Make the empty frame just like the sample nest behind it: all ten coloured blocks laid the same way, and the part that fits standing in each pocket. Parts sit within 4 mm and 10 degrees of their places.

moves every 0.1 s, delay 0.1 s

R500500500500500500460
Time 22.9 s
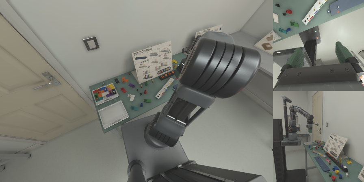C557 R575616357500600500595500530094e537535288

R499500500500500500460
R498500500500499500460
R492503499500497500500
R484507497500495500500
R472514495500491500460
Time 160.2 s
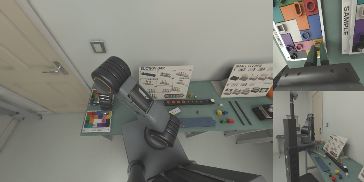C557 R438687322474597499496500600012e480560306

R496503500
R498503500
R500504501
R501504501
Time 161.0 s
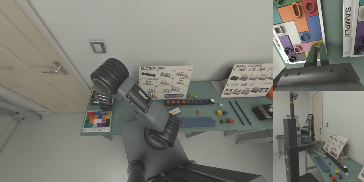C557 R437689323474597499496500600012e478562307

R501500500500500499508
hold
hold
hold
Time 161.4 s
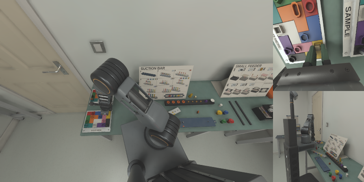C557 R438689323475597499497500600021e478562306

hold
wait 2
R500496500
R500492500500500500510
R500486501500502500500
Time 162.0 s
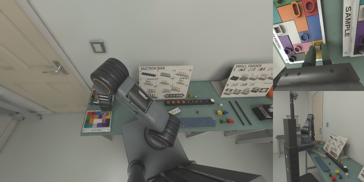C557 R438689322475597499496500600020e479562306

R499484504500504500500
R498487512500509500500
R497493520500514499500
R496498528500521498500
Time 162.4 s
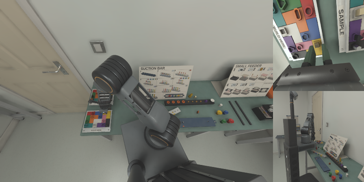C557 R437683325475597501503500600026e482558305

R495500534500527498500
R494500539499532498500
R493500542499534498500
R493500546499537498500
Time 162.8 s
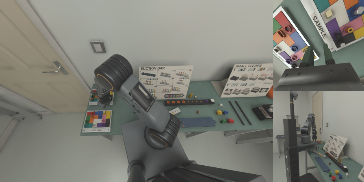C557 R435682338479597508538500592030e481561309

R493500549499539498500
R493500550499541499500
R493500550498541499500
R493499549498541499500
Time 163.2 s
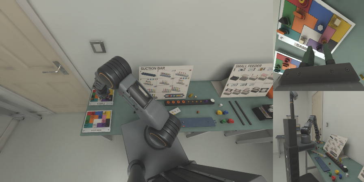C557 R432683358489598516581500558030e480568316

R493499549498541499500
R493501546498538500500
R493503542498535500500
R494505535499529500500
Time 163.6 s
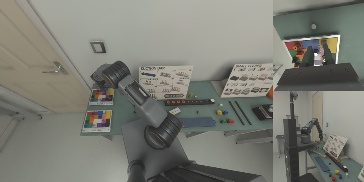C557 R429683379499599516600500504030e478581325

R495506526500522501500
R497506516500514501500
R498504509500507500500
R499502504500503500500
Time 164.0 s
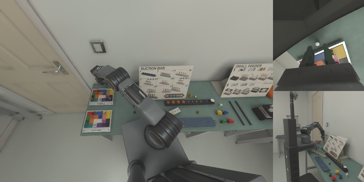C557 R427685390504599513596500470030e477595330

hold
R500500500
hold
hold
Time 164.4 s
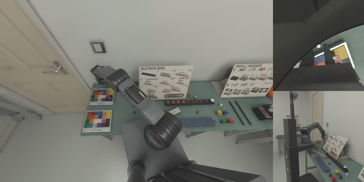C557 R426686391505599513595500468030e477597331

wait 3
R500503500500499500500
R500506499
R500510499
R500512500
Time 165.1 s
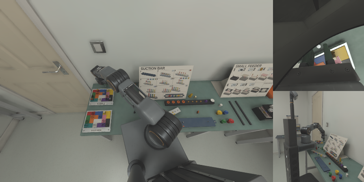C557 R426687391505599513595500469030e477598331

R500513500
R500512500
R500509500
R500505500
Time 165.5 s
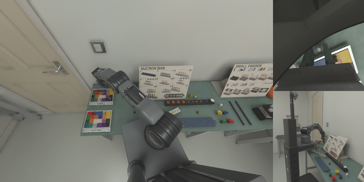C557 R426692391505599513595500469030e476602331

R500503500
hold
hold
R500499500499500500470
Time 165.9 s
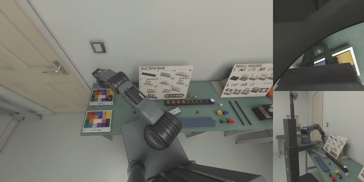C557 R426694391505599513595500469030e476603331

hold
hold
hold
hold
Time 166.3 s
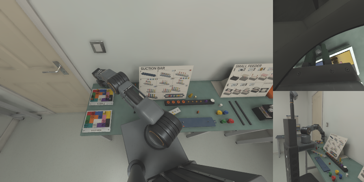C557 R426693391505599512595500469016e476603331

hold
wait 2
R500497500
R500493500
R500484499500499500500
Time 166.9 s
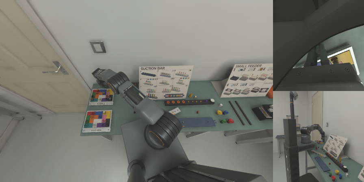C557 R426693391505599512595500469013e476603331

R501477495500498500500
R501474487500496500500
R501477477500493500500
R501484464500488500500
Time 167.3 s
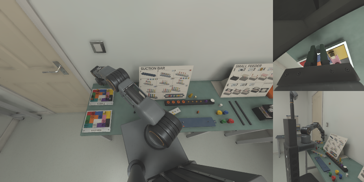C557 R427685388504599513596500472013e477594330

R501491451500484500500
R501497439500481500500
R501499433500479499500
R502501429499478499500
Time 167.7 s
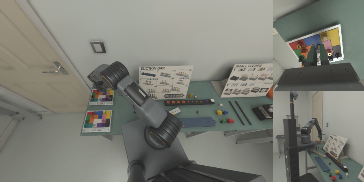C557 R427680369501599514600500493013e477577320

R502501429499478500500
R502502430499477500500
R501504431500477500500
R501507436500480499500
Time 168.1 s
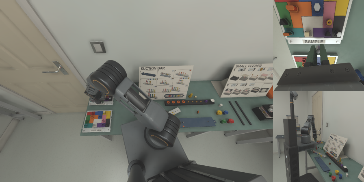C557 R428681340496599514597500525013e476565307

R501509446499483499500
R501509460499487500500
R501508472499491500500
R500505484
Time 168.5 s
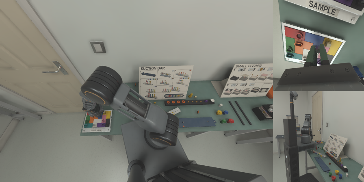C557 R428684317494599512587500549013e474562296

R500503493500498500500
hold
R500501500
hold
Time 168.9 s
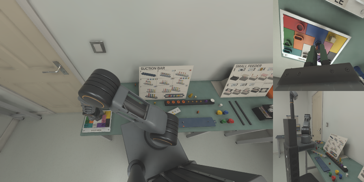C557 R428685313493599512585500553013e473562294

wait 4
R500501501
R500503502
R499504503
R498503503
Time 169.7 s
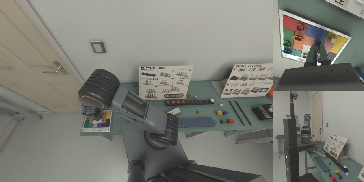C557 R428686313493599512585500553013e472563294

R499503503
R500504502
R500504501
R500504500
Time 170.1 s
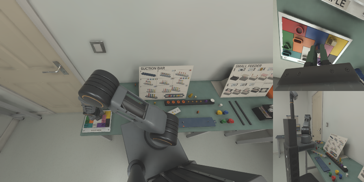C557 R428687314493599512585500553013e471564295

R500504500
R500503500
hold
R500501500
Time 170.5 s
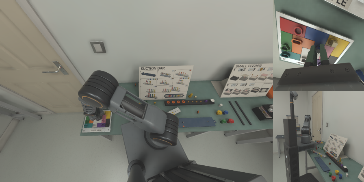C557 R428689314493599512585500553013e471565295

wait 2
R500500500499500500510
R500500500499500500508
R500500500500500500500
hold
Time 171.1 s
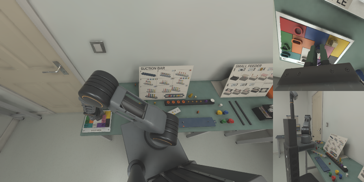C557 R428689314493599511585500553015e471565295

hold
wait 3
R500498500
R500496500500500500509
R501492500
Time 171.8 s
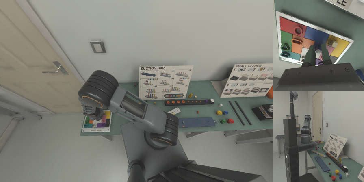C557 R428689314493599511585500553021e471565295

R502487501
R508479505
R514471509
R524462514501500501500
